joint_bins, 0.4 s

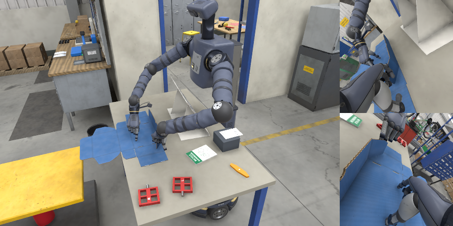R joints 59 19 -91 72 80 -36 -25, 529 29 835, 1 0 -100, 29 96 0, 60, tips 13 -4 125, 13 96 126, 6 45 63, -10 43 56, -22 42 51. L joints 55 63 -88 99 107 -44 -69, 413 238 869, 0 0 -100, -6 100 0, 29, tips 16 -16 107, 16 -78 107, 6 -43 74, -10 -41 66, -21 -39 59. Torso joints 799. Base. Camera 634 1272 1720, -22 -83 -51, -96 28 -5

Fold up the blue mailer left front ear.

128 128 128 128 128 128 128 119 128 128 128 128 128 128 128 128 128 128 128 128 128 128 128 134 109 126 133 105 131 163 80 128 128 128 128 128 128 128 128 128 128 128 128 128 128 128 128 128 128 128
